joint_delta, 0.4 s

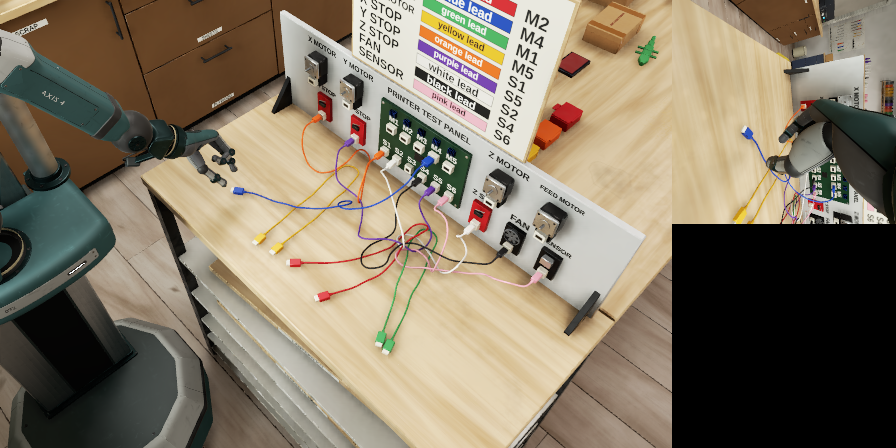R joints -78 8 139 -15 -48, 174 448 88, 51 23 -83, -41 91 0, 15, tips 15 25 125, 15 68 126, 7 43 74. Torso joints 610. Base. Camera 961 24 1009, -45 42 -78, 69 72 -1

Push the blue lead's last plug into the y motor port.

R482570473458497501t500500500i500500500m500500500 B500500500
